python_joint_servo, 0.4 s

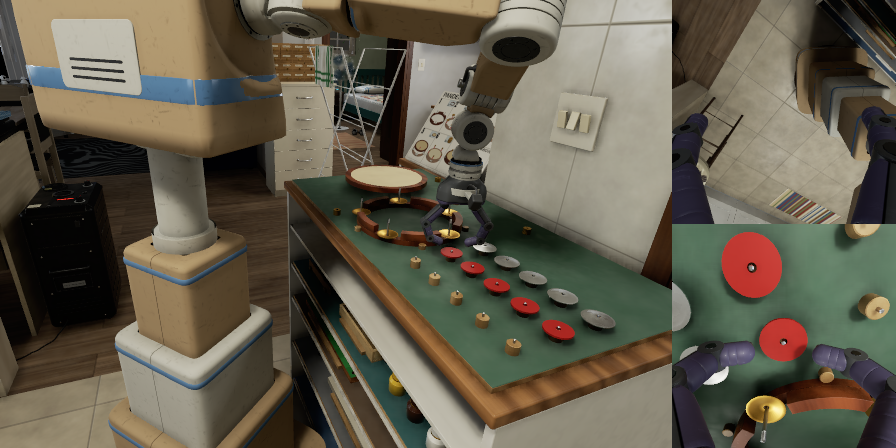R joints 71 83 -101 108 -61 -11 -6, 240 -499 926, 0 0 -100, -46 89 0, 43, tips 0 -30 130, 0 30 130. L joints -10 147 23 126 -52 44 -111, 293 340 1244, 0 0 -100, 0 -100 0, 126, tips 0 75 146, 0 -74 147. Torso joints 643. Base. Camera -533 -633 1290, 81 43 -40, 47 -88 3
right.servo_j([1.236, 1.454, -1.770, 1.876, -1.064, -0.192, -0.097])
right.gripper.move(0.043)
right.move_thumb(0.000, -0.030, 0.130)
right.move_index(0.000, 0.030, 0.130)
left.servo_j([-0.174, 2.558, 0.399, 2.191, -0.912, 0.770, -1.939])
left.gripper.move(0.126)
left.move_thumb(0.000, 0.075, 0.146)
left.move_index(0.000, -0.074, 0.147)
torso.move(0.643)
base.move(0.000, 0.000, 0.000)

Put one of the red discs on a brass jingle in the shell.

right.servo_j([1.230, 1.443, -1.771, 1.864, -1.057, -0.191, -0.099])
right.move_thumb(0.000, -0.031, 0.130)
